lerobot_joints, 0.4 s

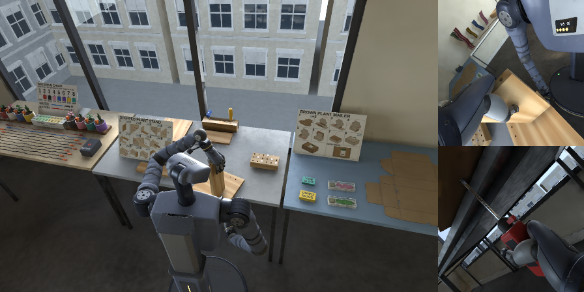R joints 0 20 -57 65 35 55 64, 391 -16 626, 37 93 5, 89 -37 26, 0, tips 23 33 125, 21 46 113, 6 33 95, -8 33 95, -26 45 105. L joints 82 13 -57 100 108 -91 -32, 371 -62 1039, 1 -1 -100, 54 84 0, 11, tips 15 -30 124, 21 -57 126, 4 -55 124, -12 -52 120, -27 -51 108. Torso joints 608. Base. Camera -696 -348 2225, 72 17 -67, 16 -98 -8
{"right_j1.pos": 0.1, "right_j2.pos": 19.9, "right_j3.pos": -57.0, "right_j4.pos": 64.8, "right_j5.pos": 35.2, "right_j6.pos": 54.8, "right_j7.pos": 64.1, "right_grip.pos": 0, "right_thumb_x.pos": 23.0, "right_thumb_y.pos": 32.7, "right_thumb_z.pos": 124.9, "right_index_x.pos": 20.6, "right_index_y.pos": 46.4, "right_index_z.pos": 112.5, "right_middle_x.pos": 5.7, "right_middle_y.pos": 33.4, "right_middle_z.pos": 95.0, "right_ring_x.pos": -8.1, "right_ring_y.pos": 33.0, "right_ring_z.pos": 95.4, "right_little_x.pos": -25.6, "right_little_y.pos": 45.0, "right_little_z.pos": 104.7, "left_j1.pos": 81.6, "left_j2.pos": 12.6, "left_j3.pos": -57.3, "left_j4.pos": 100.2, "left_j5.pos": 108.3, "left_j6.pos": -90.6, "left_j7.pos": -32.1, "left_grip.pos": 11, "left_thumb_x.pos": 15.4, "left_thumb_y.pos": -30.4, "left_thumb_z.pos": 124.0, "left_index_x.pos": 21.3, "left_index_y.pos": -57.4, "left_index_z.pos": 126.2, "left_middle_x.pos": 3.6, "left_middle_y.pos": -55.1, "left_middle_z.pos": 124.5, "left_ring_x.pos": -12.0, "left_ring_y.pos": -52.5, "left_ring_z.pos": 120.3, "left_little_x.pos": -27.4, "left_little_y.pos": -51.5, "left_little_z.pos": 108.1, "t1.pos": 608.1, "forward.pos": 0.0, "left.pos": 0.0, "turn_left.pos": 0.0}

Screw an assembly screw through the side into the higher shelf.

{"right_j1.pos": 0.1, "right_j2.pos": 20.4, "right_j3.pos": -56.9, "right_j4.pos": 65.8, "right_j5.pos": 35.3, "right_j6.pos": 53.9, "right_j7.pos": 63.7, "right_grip.pos": 0, "right_thumb_x.pos": 20.2, "right_thumb_y.pos": 53.7, "right_thumb_z.pos": 119.3, "right_index_x.pos": 19.4, "right_index_y.pos": 32.9, "right_index_z.pos": 104.2, "right_middle_x.pos": 6.1, "right_middle_y.pos": 26.0, "right_middle_z.pos": 77.7, "right_ring_x.pos": -5.9, "right_ring_y.pos": 25.0, "right_ring_z.pos": 84.7, "right_little_x.pos": -16.8, "right_little_y.pos": 35.7, "right_little_z.pos": 98.3, "left_j1.pos": 80.1, "left_j2.pos": 12.7, "left_j3.pos": -58.3, "left_j4.pos": 100.0, "left_j5.pos": 107.2, "left_j6.pos": -90.2, "left_j7.pos": -33.7, "left_grip.pos": 0, "left_thumb_x.pos": 24.3, "left_thumb_y.pos": -83.5, "left_thumb_z.pos": 88.0, "left_index_x.pos": 18.3, "left_index_y.pos": -24.5, "left_index_z.pos": 107.3, "left_middle_x.pos": 5.2, "left_middle_y.pos": -41.1, "left_middle_z.pos": 116.5, "left_ring_x.pos": -11.3, "left_ring_y.pos": -47.1, "left_ring_z.pos": 118.1, "left_little_x.pos": -27.1, "left_little_y.pos": -50.8, "left_little_z.pos": 107.9, "t1.pos": 607.0, "forward.pos": -0.1, "left.pos": 0.0, "turn_left.pos": 0.0}
